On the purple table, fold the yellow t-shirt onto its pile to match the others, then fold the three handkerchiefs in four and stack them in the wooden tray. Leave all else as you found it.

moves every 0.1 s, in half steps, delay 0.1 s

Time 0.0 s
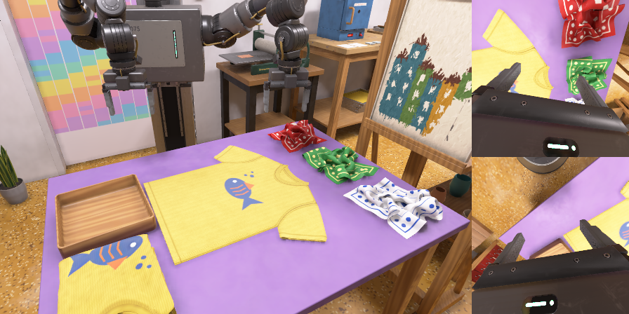C531 R420590460500600500600500507110e375480486 L539592469500600500600500507110e559498522

hold
R500496500 L500496500
R500484500e500484500 L500484500e500484500
R500470500e500468500 L500468500e500468500
R500454500e500456500 L499454502e500456500
R499446502e498452503 L499446502e499452502
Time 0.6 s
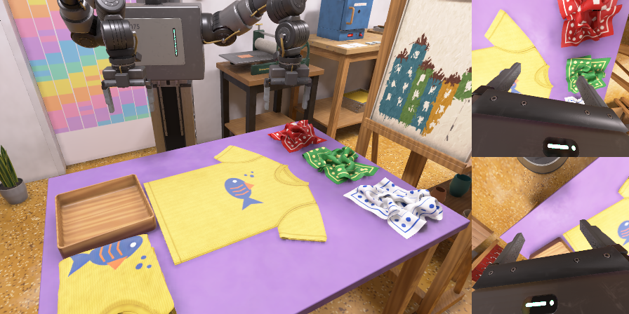C531 R420586460500600500600500507110e375475486 L539587468500600500600500507110e559492523

R499446502e496450505 L499446502e499452502
R500450500e498452503 L500450500e499452502
R500456500e500456500 L500456500e500456500
R500458500e501458498 L500460500e498458499
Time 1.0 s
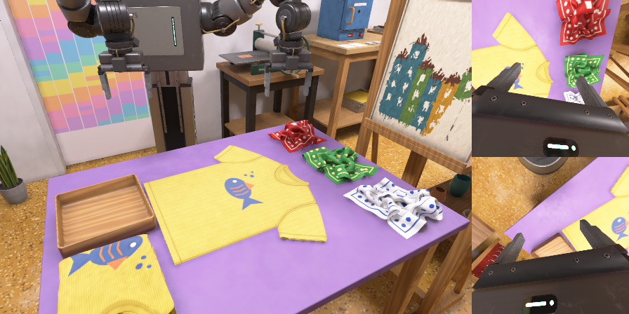C531 R420576460500600500600500507110e374467487 L539578469500600500600500507110e559485523

R500458500e500458500 L500458500e500458500
R500460500e501460498 L500460500e500458500
R500460500e501458498 L500458500e500458500
R499460502e501458498 L499458502e501458498
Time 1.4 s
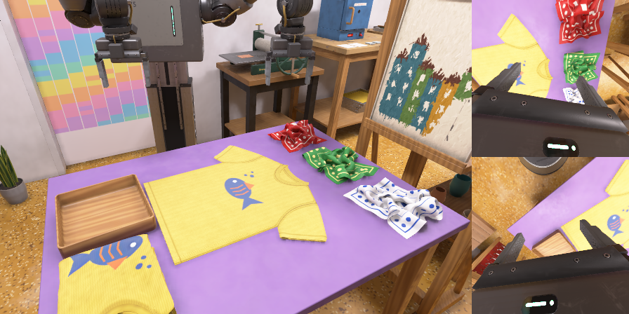C531 R420567460500600500600500507110e375456487 L539568469500600500600500507110e559474523

R499464502e502460497 L500464500e502462497
R500476500e502470494 L500478500e501472496
hold
hold
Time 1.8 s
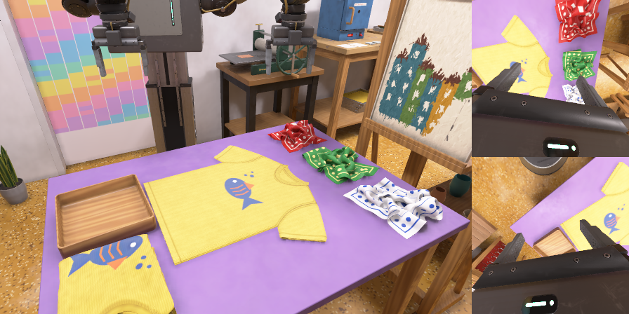C531 R420561460500600500600500507110e375450486 L539562469500600500600500507110e559468522

hold
hold
hold
hold
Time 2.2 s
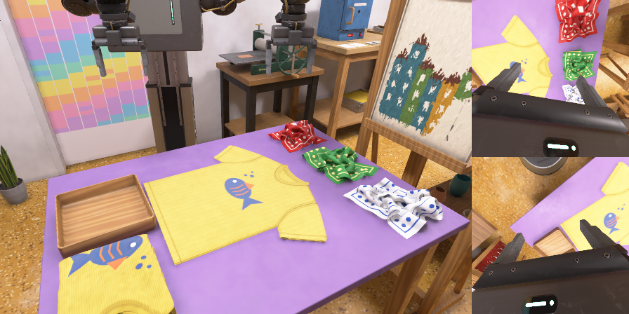C531 R420561460500600500600500507110e375450486 L539562468500600500600500507110e559468522

L502498501
L508496503
L514494505497498500500
L522492507496496499500
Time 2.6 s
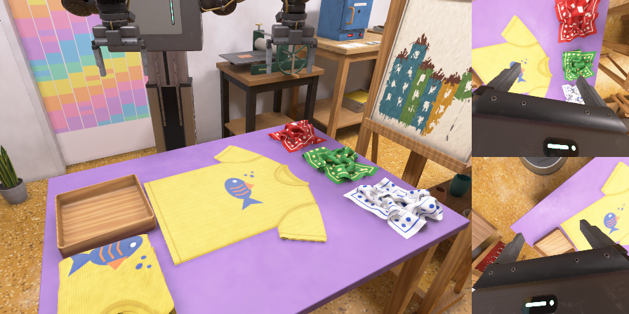C531 R420561460500600500600500507110e375450486 L539562469500600500600500507110e559468523

L527490511496494499500e512498527
L533490513494494501500e513496533
L538490516494494501500e517498541
L543490520494494501500e520504546
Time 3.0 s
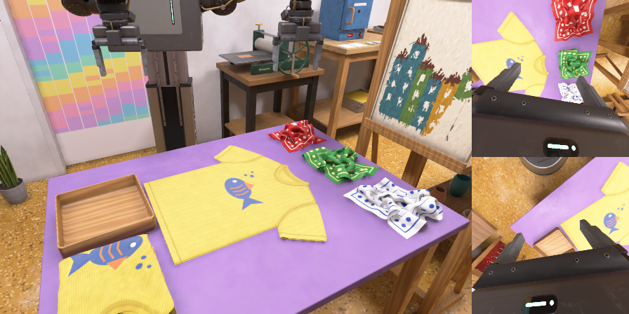C531 R420561460500600500600500507110e375450486 L545560471500600497599500510110e562468529

L545492524493492502500e522508550
L545494527495492504500e524512554
L545498530494492505500e525516557
L541502532492494504500e525522557
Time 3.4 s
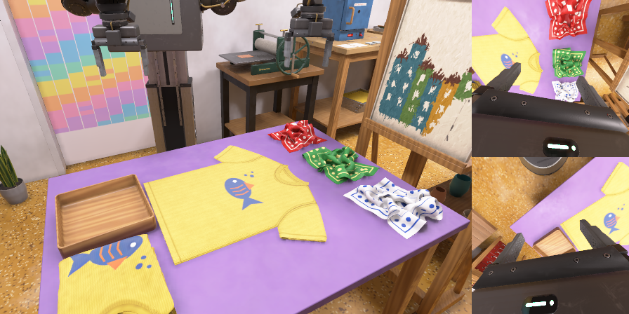C531 R420561460500600500600500507110e375450486 L554558476498600492599503515110e567470539

L538508532491494505500e527530561
L533514533491494508500e528538559
L528520529493496510500e527544556
L519528527491498511500e525550552
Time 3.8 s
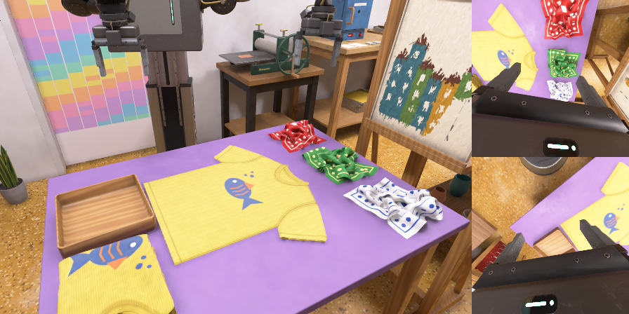C531 R420561460500600500600500507110e375450486 L562560482494599486598509519110e572476552

L512534524493500512500
L501538518492502514500
L490542510492506514500e521572531
L478546503491510515500e519576522
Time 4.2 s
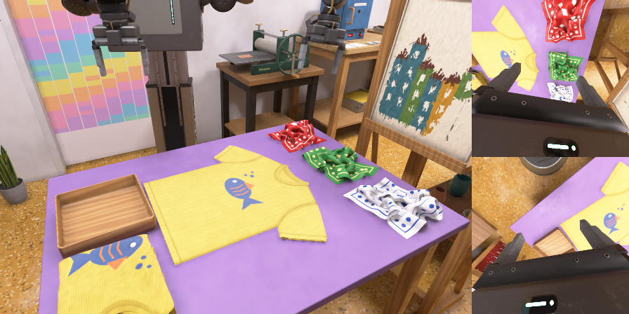C531 R420561460500600500600500507110e375450486 L565566487485597480596519519110e577487562

L466548494491512515500e517582513
L457548484491516515500e514580498
L445544476489520514500e508578483
L436542468489522514500e508576473
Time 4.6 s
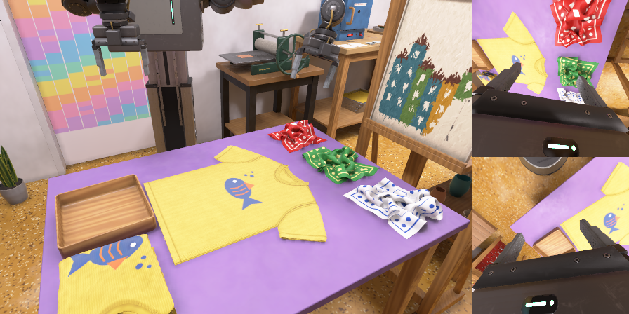C531 R420560460500600500600500507110e375450486 L559576486472593475595531509110e581504564

L426534461489526511500e504574462
L420528456488530509500e499566452
L415520453487532507500e496554439
L413510449486534505500e491540433
